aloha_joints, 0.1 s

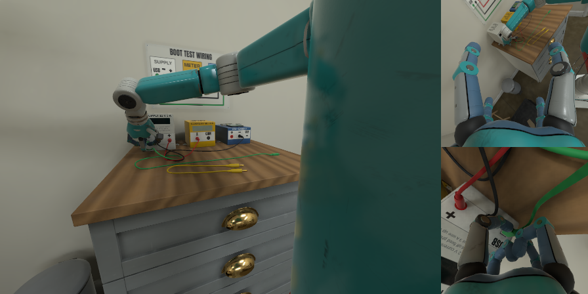R joints 81 55 -80 75 57 -74 -5, 657 -393 33, 45 -40 -80, 66 75 0, 11, tips 0 -12 111, 8 0 74, 0 13 111, -4 0 74. L joints 87 58 -15 106 -68 86 -65, 385 127 428, 26 -79 -55, -87 -45 23, 126, tips 0 73 123, 73 0 123, 0 -73 123, -73 0 123. Torso joints 406. Base. Head -58 13. Camera 127 -79 156, 52 -83 -23, -85 -53 0
[1.517, 1.013, -0.261, 1.845, -1.194, 1.495, -1.131, 1.00, 0.000, 0.073, 0.123, 0.073, 0.000, 0.123, 0.000, -0.073, 0.123, -0.073, 0.000, 0.123, 1.415, 0.959, -1.401, 1.301, 0.993, -1.298, -0.079, 0.09, 0.000, -0.012, 0.111, 0.008, 0.000, 0.074, 0.000, 0.013, 0.111, -0.004, 0.000, 0.074, 0.406, 0.000, 0.000, 0.000, -1.011, 0.230]

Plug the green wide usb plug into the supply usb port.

[1.518, 1.012, -0.261, 1.845, -1.195, 1.495, -1.131, 1.00, 0.000, 0.073, 0.123, 0.073, 0.000, 0.123, 0.000, -0.073, 0.123, -0.073, 0.000, 0.123, 1.414, 0.958, -1.401, 1.298, 0.993, -1.297, -0.081, 0.00, 0.000, 0.000, 0.103, 0.075, 0.000, 0.121, 0.000, -0.004, 0.098, -0.075, 0.000, 0.122, 0.406, 0.000, 0.000, 0.000, -1.010, 0.230]
